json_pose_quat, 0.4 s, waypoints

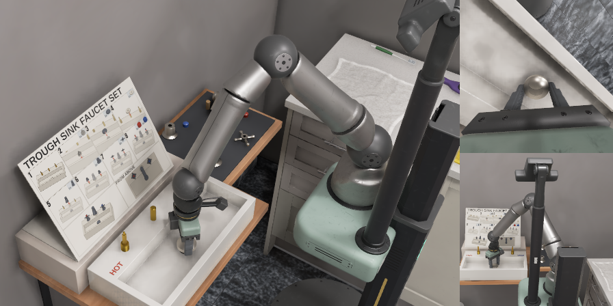R 351 377 62, 0 0 -100, -71 71 0, 51. Camera -207 1254 1382, 33 -64 -69, -85 -52 7
{"arm": {"position": [0.351, 0.377, 0.062], "rotation": [0.000, -0.383, 0.924, -0.003], "gripper": 0.051}}

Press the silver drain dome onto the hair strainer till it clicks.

{"arm": {"position": [0.351, 0.377, 0.052], "rotation": [0.002, -0.386, 0.923, 0.002], "gripper": 0.041}}
